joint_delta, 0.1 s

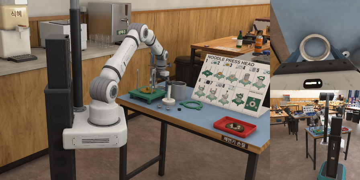R joints -54 48 77 0 55 12, 438 524 16, 0 -1 -100, 67 -74 0, 103. Torso joints 392. Base. Camera 49 -1415 656, 11 94 -32, 99 -11 3

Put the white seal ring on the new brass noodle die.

R500482506500511500490 B500500500
